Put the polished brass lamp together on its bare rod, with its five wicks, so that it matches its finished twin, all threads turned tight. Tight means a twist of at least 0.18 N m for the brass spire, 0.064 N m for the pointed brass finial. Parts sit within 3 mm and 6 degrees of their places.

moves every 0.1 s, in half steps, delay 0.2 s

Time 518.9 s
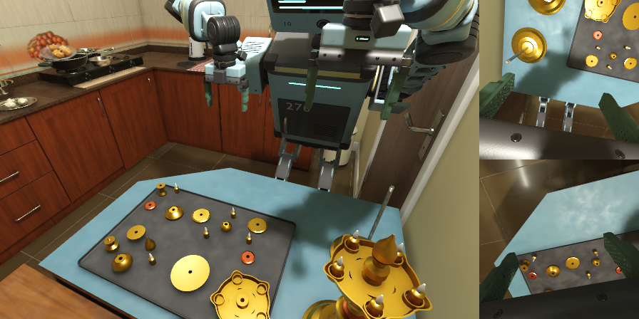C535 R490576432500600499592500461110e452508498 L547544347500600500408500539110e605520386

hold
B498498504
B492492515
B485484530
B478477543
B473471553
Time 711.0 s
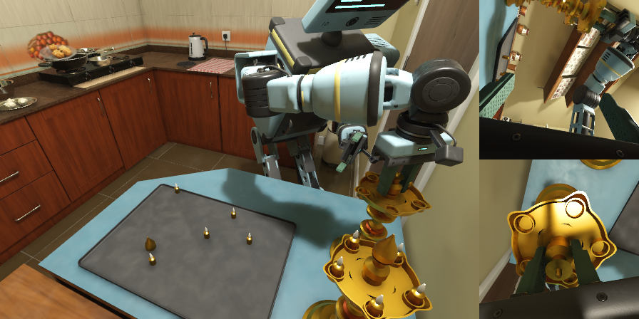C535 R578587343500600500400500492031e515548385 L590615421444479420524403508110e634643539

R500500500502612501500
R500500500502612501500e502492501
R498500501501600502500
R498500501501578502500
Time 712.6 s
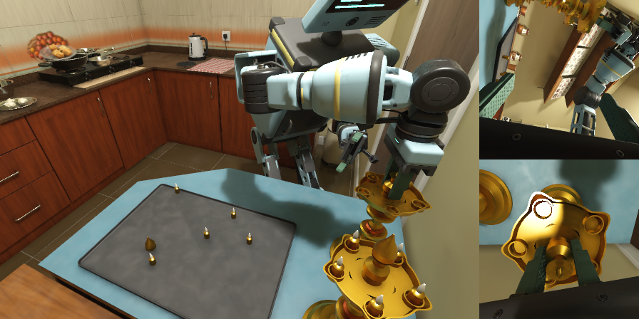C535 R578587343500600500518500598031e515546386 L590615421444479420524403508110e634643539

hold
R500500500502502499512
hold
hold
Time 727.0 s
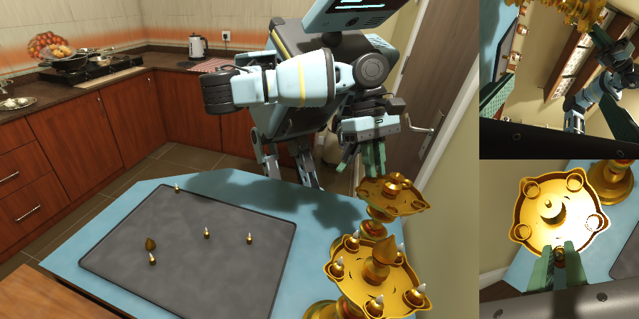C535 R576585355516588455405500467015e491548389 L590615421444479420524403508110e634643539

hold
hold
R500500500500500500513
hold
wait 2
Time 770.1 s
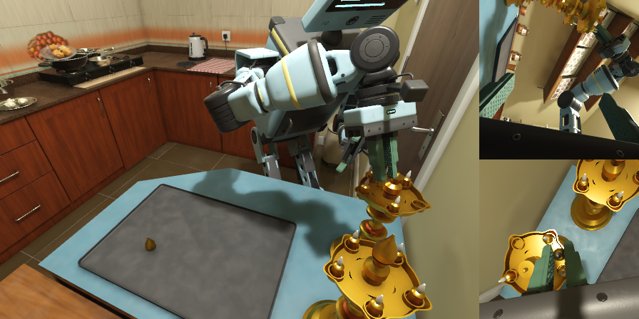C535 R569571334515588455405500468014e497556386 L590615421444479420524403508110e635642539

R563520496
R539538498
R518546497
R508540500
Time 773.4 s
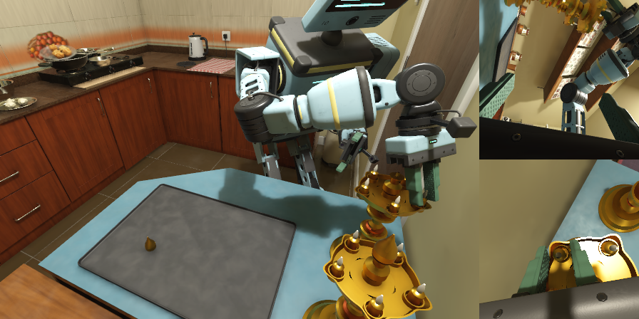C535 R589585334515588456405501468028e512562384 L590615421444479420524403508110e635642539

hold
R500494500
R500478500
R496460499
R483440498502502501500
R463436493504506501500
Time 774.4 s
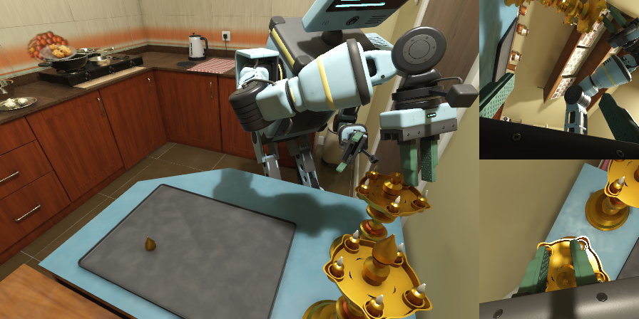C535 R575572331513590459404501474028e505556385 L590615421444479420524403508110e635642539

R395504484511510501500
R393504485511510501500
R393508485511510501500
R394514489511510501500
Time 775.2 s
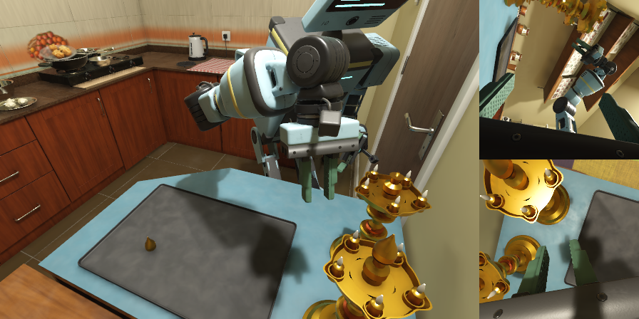C535 R532575326507596471401504489028e482558391 L590615421444479420524403508110e635642539

R403542515511510501500
R406548520509510502500
R410552528509510502500
R413556531511510501500
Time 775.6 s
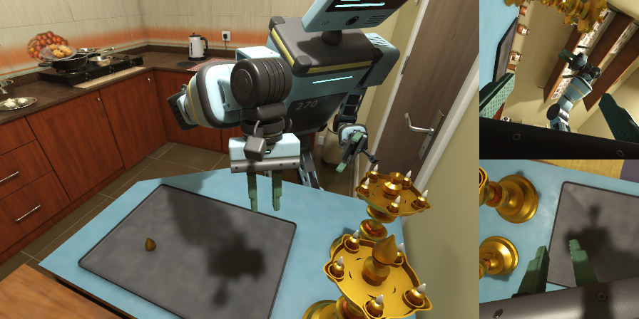C535 R510584328504598478400504496028e470561398 L590615421444479420524403508110e635642539

R415560532510510499500
R418560534508508500500
R418560536508508500500
R418560536509508502500
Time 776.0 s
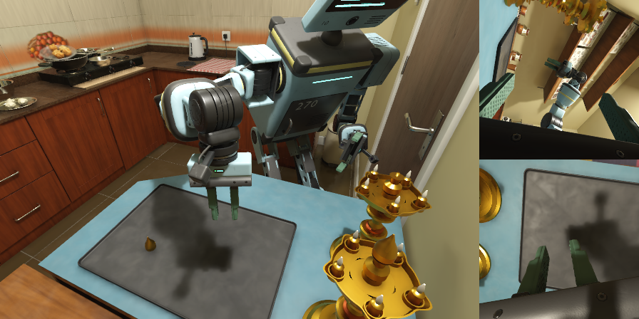C535 R489598336502599486400503504028e454565411 L590615421444479420524403508110e635642539

R420562533509508502500
R418562534508508500500
R418562534508510500500
R418560534508510500500
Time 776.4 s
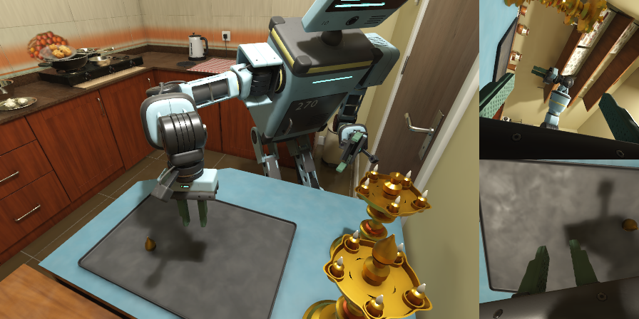C535 R473610342501600491400502510028e448565419 L590615421444479420524403508110e635642539

R419558531506508500500
R419554530506506500500
R417546522506506500500
R421536514506506500500
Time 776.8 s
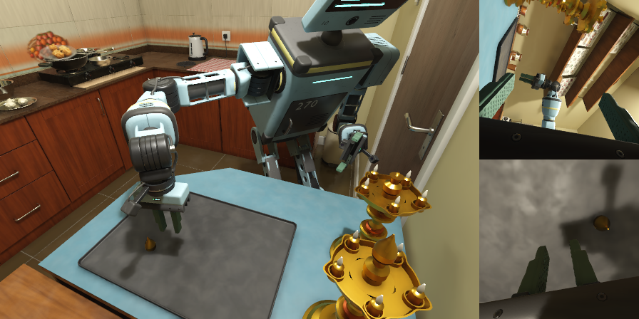C535 R455623350501600497401501516028e443564427 L590615421444479420524403508110e635642539

R438526510504506501500
R460516506
R480506503
hold
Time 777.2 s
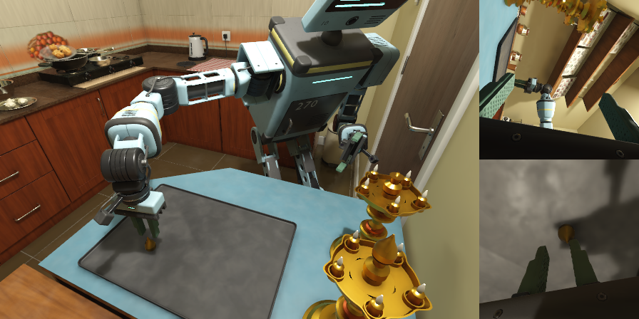C535 R440630353501600501402500520028e441564429 L590615421444479420524403508110e635642539

hold
R501500498500500500520
hold
hold
R500500500
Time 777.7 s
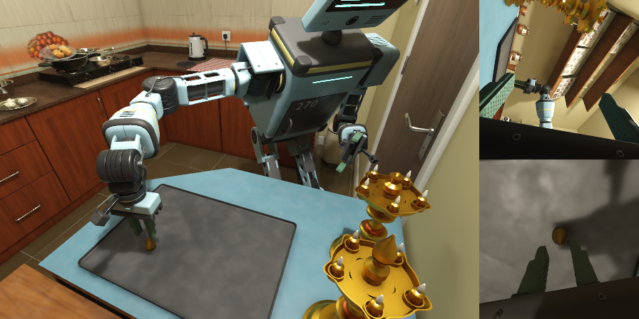C535 R439630353500600501402500520036e441564429 L590615421444479420524403508110e635642539

hold
R501510502
R499522502
R499538502
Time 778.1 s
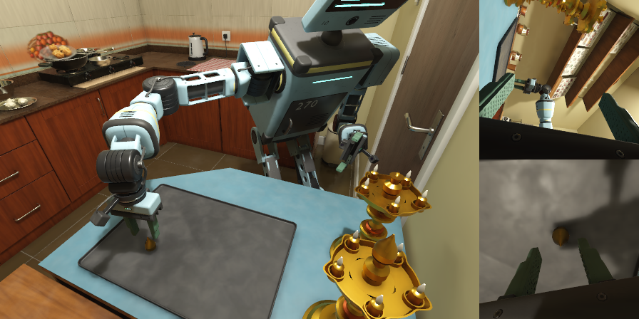C535 R439631353500600501402500520048e442564429 L590615421444479420524403508110e635642539

R499552502
R499552502
R498542501
R500530500
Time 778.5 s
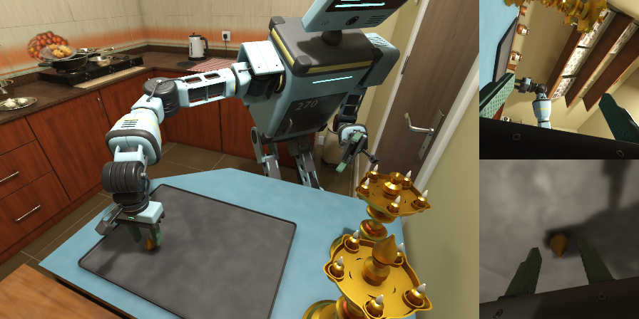C535 R439640354500600501402500520048e442565428 L590615421444479420524403508110e635642539

R500524500
R500514500
hold
hold
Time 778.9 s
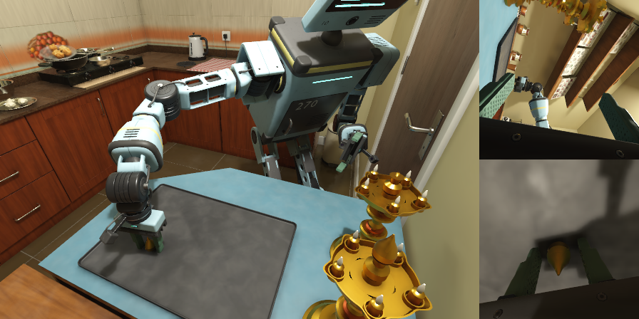C535 R439645354500600501402500520048e443567427 L590615421444479420524403508110e635642539

R500498500
R500494500
hold
R502496499
hold
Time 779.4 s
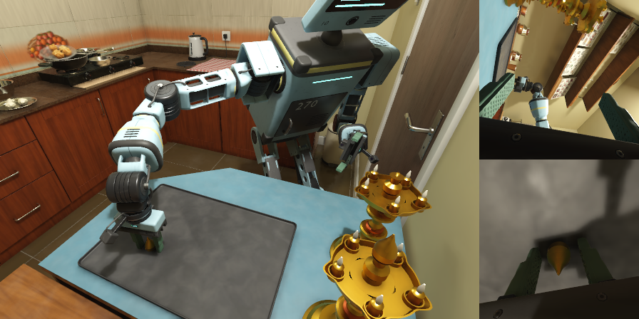C535 R439645353500600501402500520048e443567427 L590615421444479420524403508110e635642539

hold
R500500500500500500460
R500500500500500500460
R500500500500500500460
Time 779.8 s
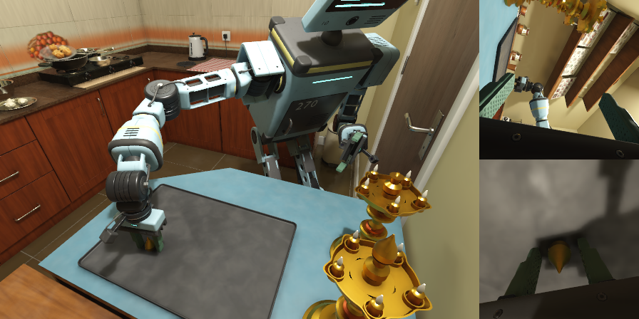C535 R439645353500600501402500520048e443567427 L590615421444479420524403508110e635642539

R500500500500500500473
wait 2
R500496500
R498482501
R498460501
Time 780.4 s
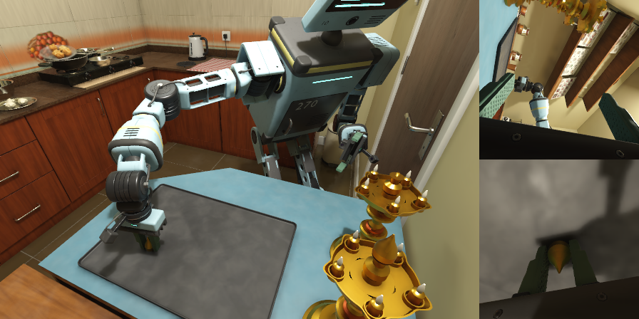C535 R439645353500600501402500520027e443567427 L590615421444479420524403508110e635642539

R501432502
R506414500500498500500
R525410500500496500500
R549416498502494499500
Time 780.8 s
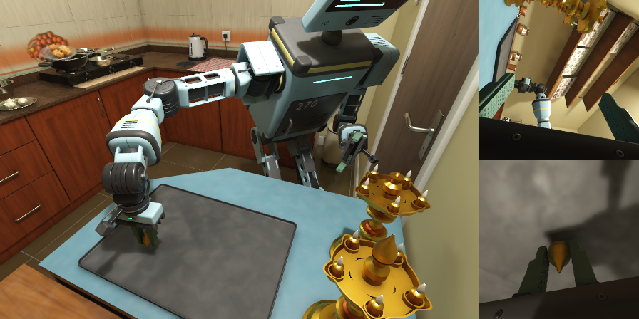C535 R439634354500600501402500520027e441563430 L590615421444479420524403508110e635642539

R573432495502492499500
R591446493502490499500
R597452491500490500500
R599454493500488500500
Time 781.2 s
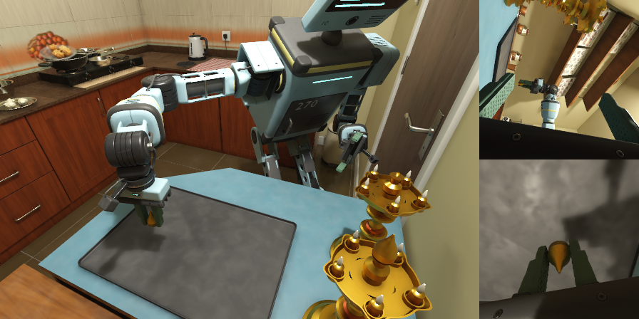C535 R448619353500600501401500516027e441562430 L590615421444479420524403508110e635642539

R597454493500488500500e519504464
R599454493500488500500e526504456
R599454493502488499500e531502453
R599456493502488499500
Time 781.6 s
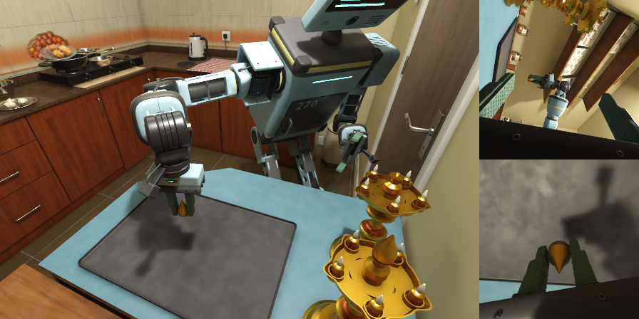C535 R469609351500600501400500508027e445564424 L590615421444479420524403508110e635642539

R597452491500488500500
R597454493500488500500
R597454493500488500500
R599454493500488500500e556482446
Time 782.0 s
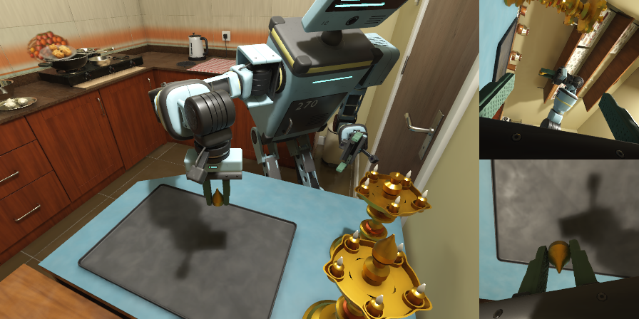C535 R491599349500600501400500499027e452565413 L590615421444479420524403508110e635642539

R599454493502488499500e556464452
R597454493501490498500e553450459
R597454493499490498500e558444462
R597454493500488500500e564440467 Le496502501
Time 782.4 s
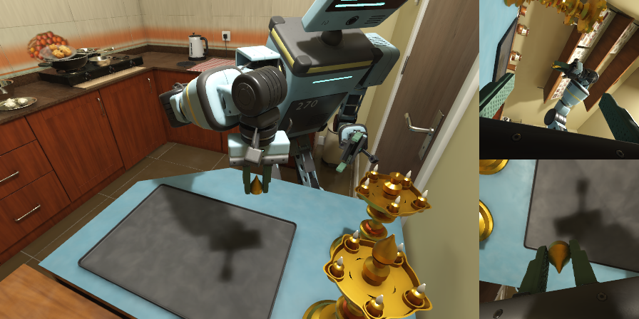C535 R512589348499600501400499490027e464561402 L590615421444479420524403508110e636642539

R599452493500488500500e569434472
R599454493500488500500e574434476
R597454491499490498500e576438482
R595462492499490498500e580450483
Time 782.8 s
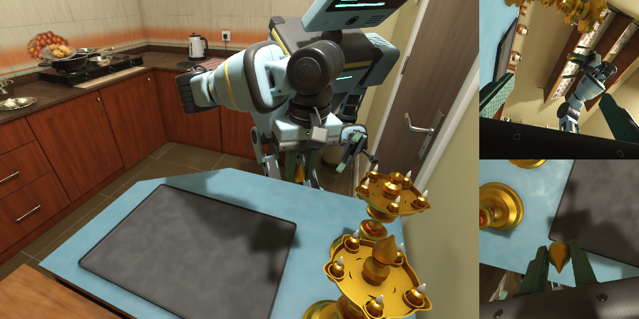C535 R533579347499600502402499482027e478548394 L590615421444479420524403508110e635642539

R589472493499492498500e578470484
R583484493498492501500e575482487
R575498493500494500500
R567502495500494500500
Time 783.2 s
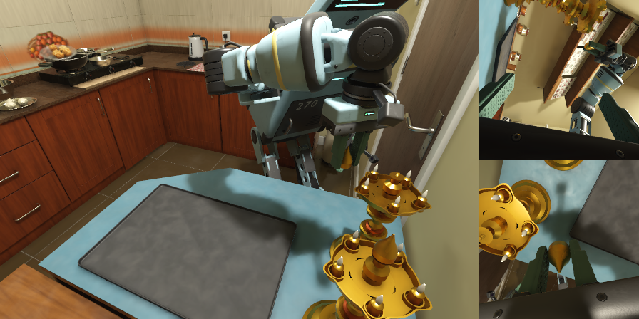C535 R554570345500600501403500475027e495537391 L590615421444479420524403508110e635642539

R563508496
R563508494500496500500
R555506496499496498500
R545504497498496499500
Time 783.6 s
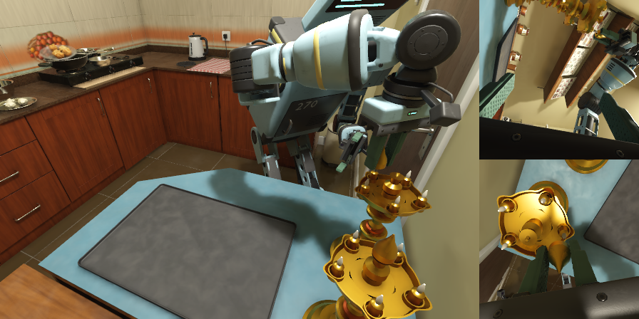C535 R571571344499600501404500471027e513536388 L590615421444479420524403508110e635643539

R524502498
hold
hold
hold
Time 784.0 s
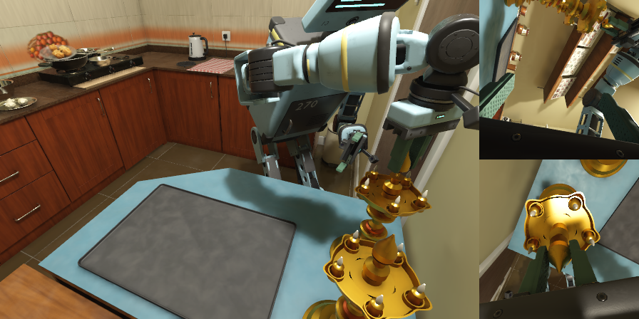C535 R578572343500600501405500468027e519536388 L590615421444479420524403508110e635643539

R500500500
R500504500
R500508500
R500510500
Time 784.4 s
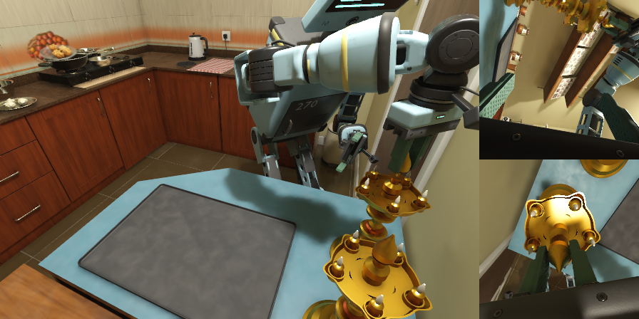C535 R578572343500600500405500469027e519536388 L590615421444479420524403508110e635643539

R501508502
R501508502
R500508500
R500512500
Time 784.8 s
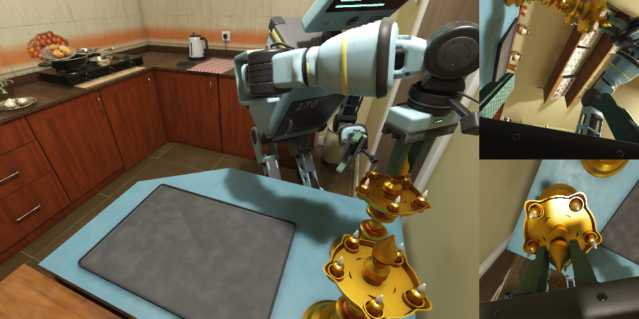C535 R578574343500600500405500469027e518537388 L590615421444479420524403508110e635643539

R500510500
R500500500
hold
hold
hold
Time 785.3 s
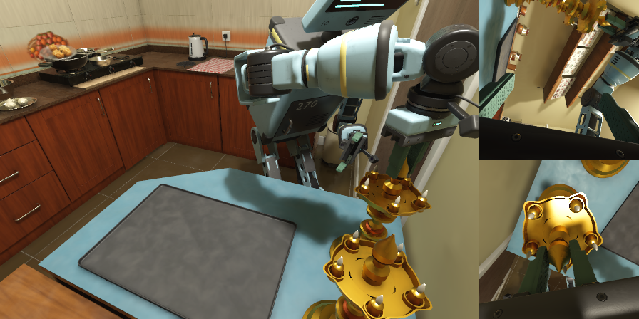C535 R578575343500600500405500469027e518538388 L590615421444479420524403508110e635643539

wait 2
R500500500502546501500
R500500500502592501500
R501500502501610502500
R501500502501612502500
R501500502502612501500
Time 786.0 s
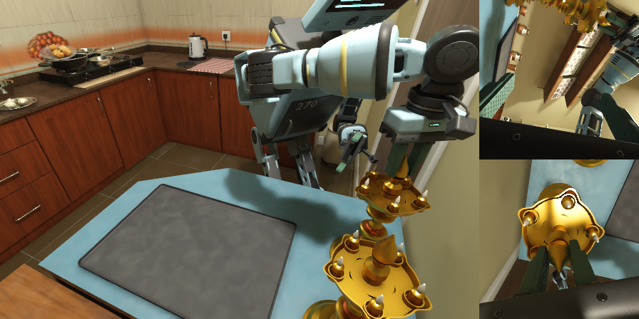C535 R578575343500600501401500511027e518537388 L590615421444479420524403508110e635643539

R502500501502612501500
R502502501502612501500
R502502499501606502500
R502502499501580502500
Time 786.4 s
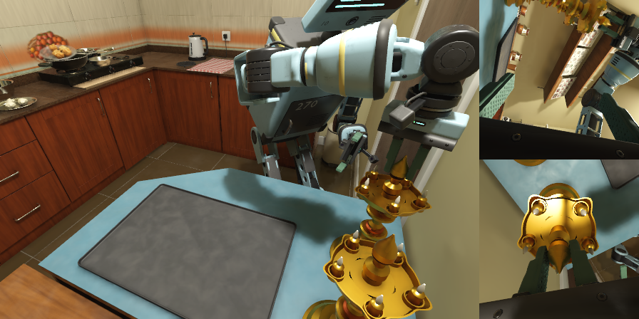C535 R578575343500600501433500575027e517537388 L590615421444479420524403508110e635643539

R502502499502552501500
R502502499502540499500e499490504
R504502499500538500500
R504502499500538500500
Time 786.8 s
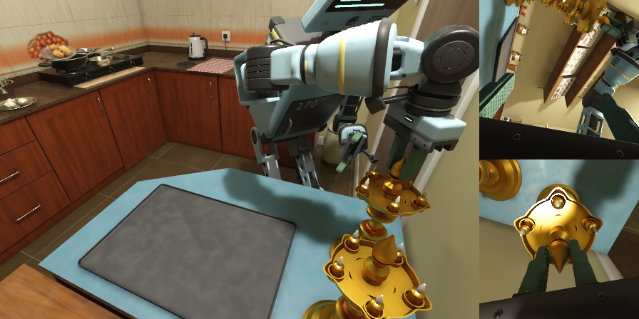C535 R578575343500600501492499600027e517535389 L590615421444479420524403508110e635643539

R504502499500534500500
R502502499500528500500
R502502499500522500500
R504502499500512500500
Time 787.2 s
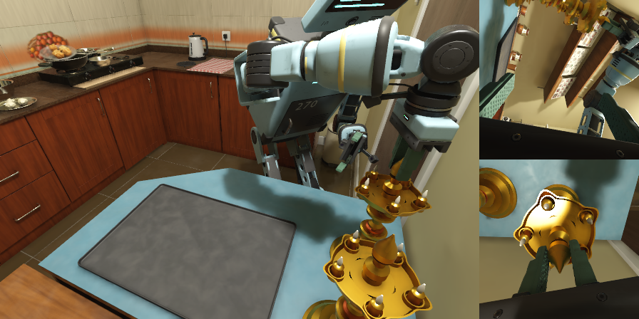C535 R578575343500600500516500599027e517534389 L590615421444479420524403508110e635643539

hold
hold
R502500499500500500500
hold
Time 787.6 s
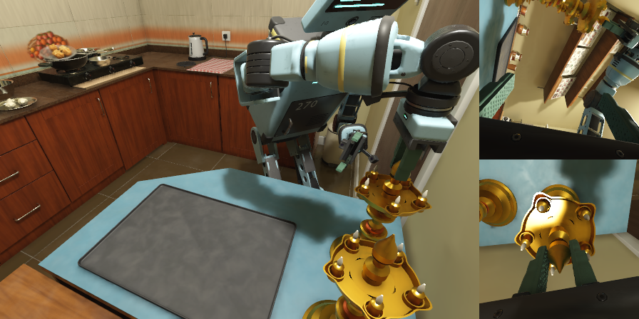C535 R578575343500600500527500596027e517534389 L590615421444479420524403508110e635643539

hold
hold
R500500500500500500500
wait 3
R500500500500500500512
hold
hold
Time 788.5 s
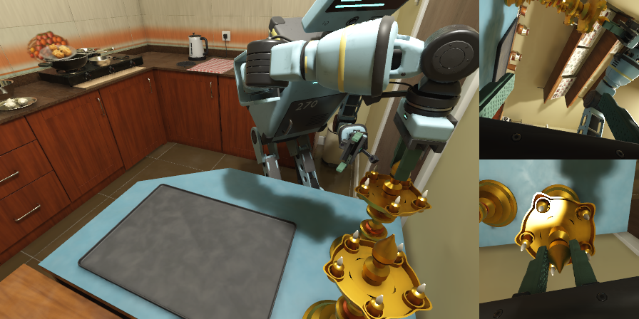C535 R578575343500600500527500596027e517534389 L590615421444479420524403508110e635643539

hold
hold
R502500499500472500500
R502502499499430498500
R502502499499404498500
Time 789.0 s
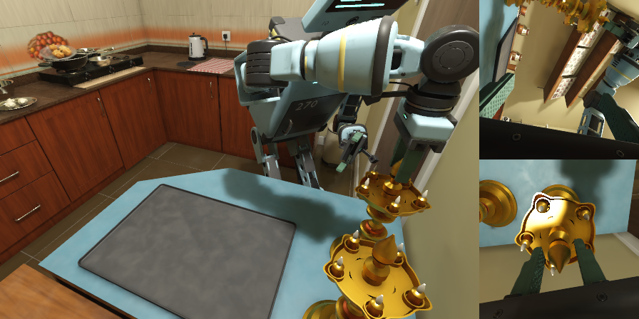C535 R578575343500600500520500598039e517534389 L590615421444479420524403508110e635643539

R499502498499396498500
R502500499499392498500
R500500500498390501500
R500500500498390501500
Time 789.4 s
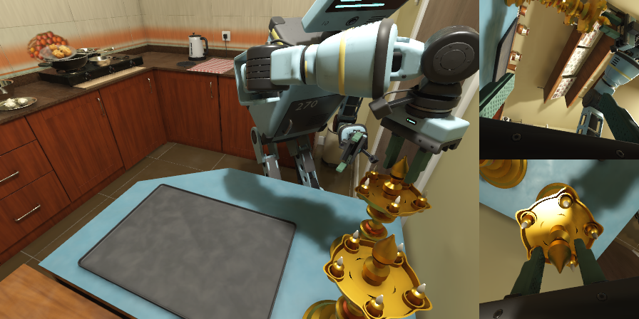C535 R578575343501600501457499590039e517536388 L590615421444479420524403508110e635643539

R500500500499390498500
R500500500499390498500
R498500501499392498500e498500501
R500500500499390498500
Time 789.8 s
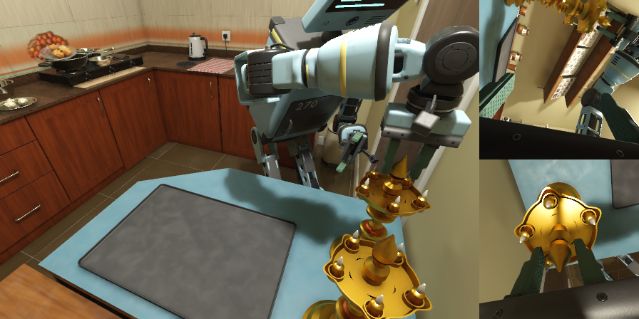C535 R578575343500600501405500530039e518538388 L590615421444479420524403508110e635643539

R499498498498390499500
R500500500498390499500
R500502500499390498500
R500502500500390500500
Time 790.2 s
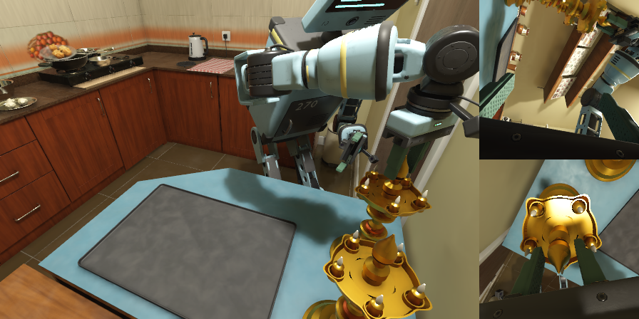C535 R578575343500600501418500442039e518539388 L590615421444479420524403508110e635643539

R500500500498390501500
R500498500499390498500
R500500500499390498500
R499500498499390498500
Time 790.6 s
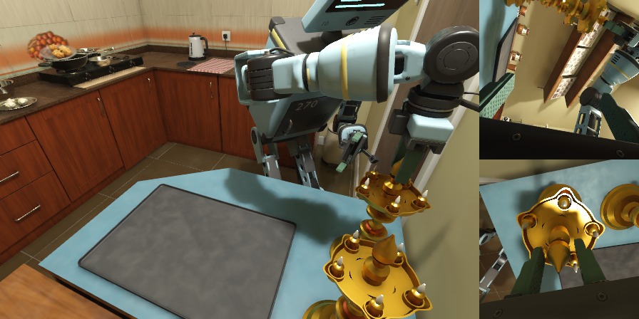C535 R578575343499600500476500403039e518540387 L590615421444479420524403508110e635643539

R500500500499392498500e498498501
R500500500499392498500
R500500500498390499500
R500500500498390501500
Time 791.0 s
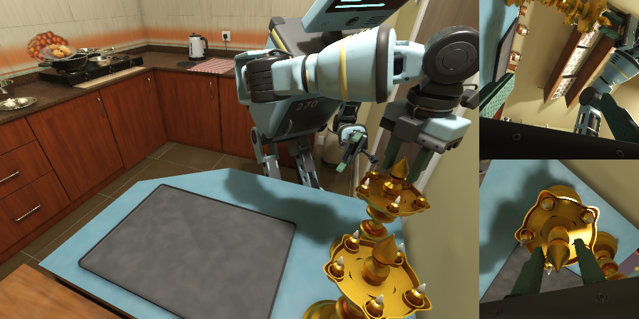C535 R578575343500600500562500422039e518541387 L590615421444479420524403508110e635643539

R500500500500390500500
R502500499500390500500
R500500500499390498500
R500500500499390498500
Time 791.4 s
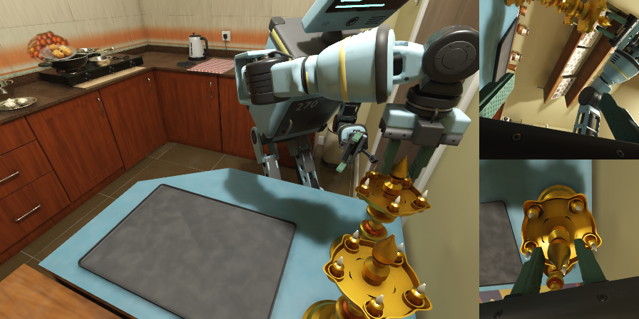C535 R578575343500600500598500482039e518542387 L590615421444479420524403508110e635643539

R500500500499390498500
R500500500500410500500
R500500500498454501500
hold
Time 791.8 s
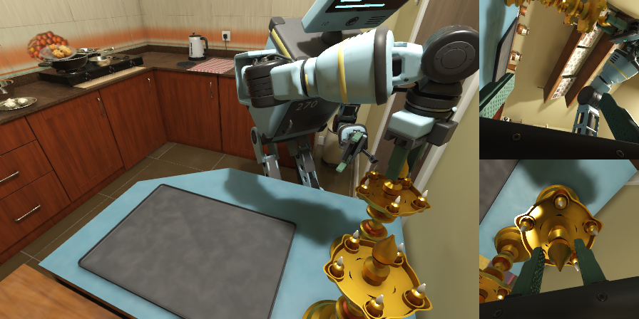C535 R578575343501600500581499559039e518543386 L590615421444479420524403508110e635643539

hold
R500500500500500500461
hold
hold
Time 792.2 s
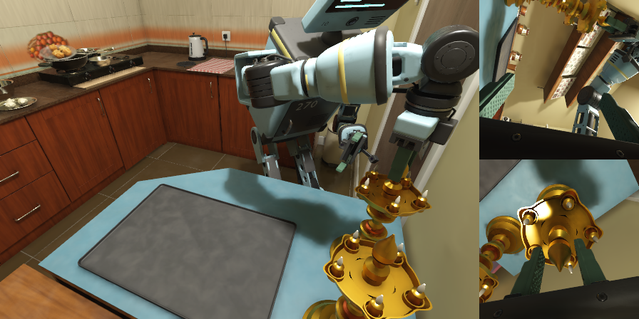C535 R578575343500600500573500568038e518543386 L590615421444479420524403508110e635643539

hold
R499500498500506500500
R499500498500542500500e497492503
R499500498501586502500
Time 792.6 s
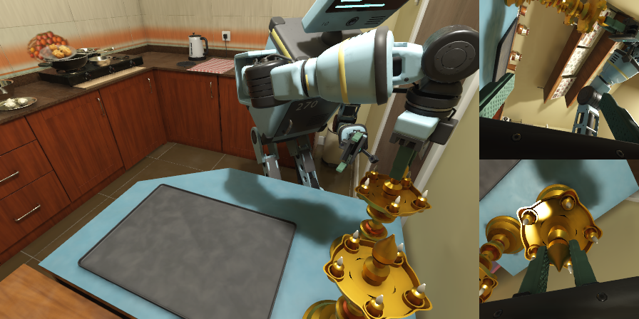C535 R579575343500600500574500568027e518543386 L590615421444479420524403508110e635643539

R499500498502608501500
R500500500502612501500
R500500500501612502500
R500500500501612502500
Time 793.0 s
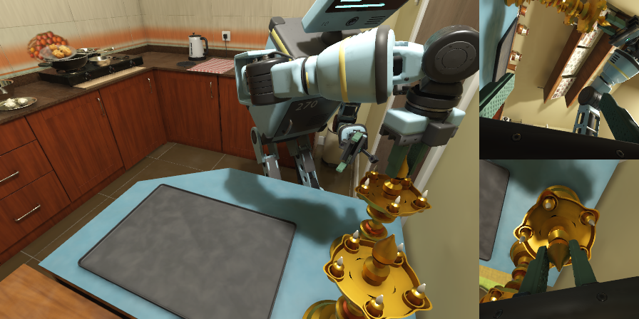C535 R578575343500600500599500512027e518542387 L590615421444479420524403508110e635643539

R500500500501612502500
R500500500501612502500
R500500500501612502500
R500500500502612501500
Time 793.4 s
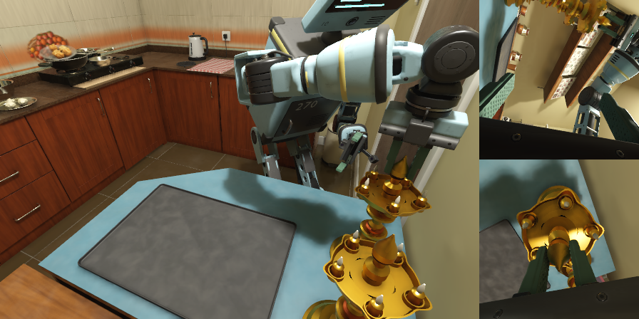C535 R578575343500600500576500435027e518542387 L590615421444479420524403508110e635643539

R500500500502612501500e504490501
R502500499502612501500
R502500499502612501500
R501500498502612501500
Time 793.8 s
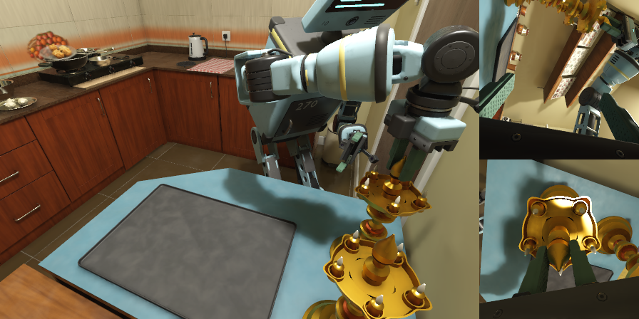C535 R578575343500600500493500400027e517540387 L590615421444479420524403508110e635643539

R501500498502612501500
R501500498501612502500
R501500498500610500500
R501500498500612500500e497492503
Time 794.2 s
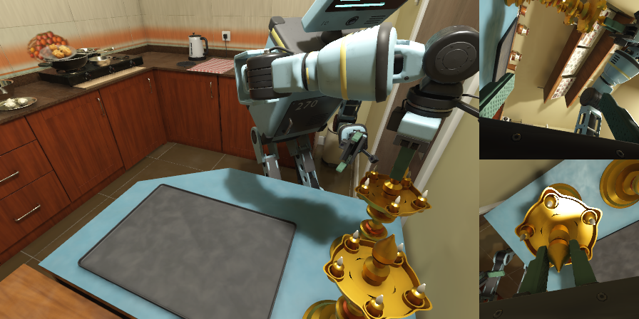C535 R578575344499600501428500430027e518540387 L590615421444479420524403508110e635643539

R501500498501612502500
R501500498501612502500
R501500498501612502500
R499500498501608502500
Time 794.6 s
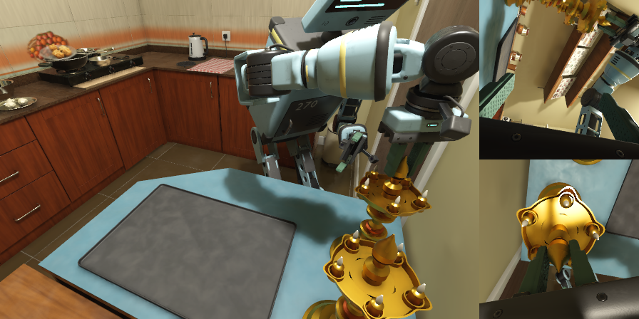C535 R578575344500600501400500506027e518538388 L590615421444479420524403508110e635643539

R499500498501584502500
R499500498501556502500
R499500498501540502500
R499500498502536501500e503492503
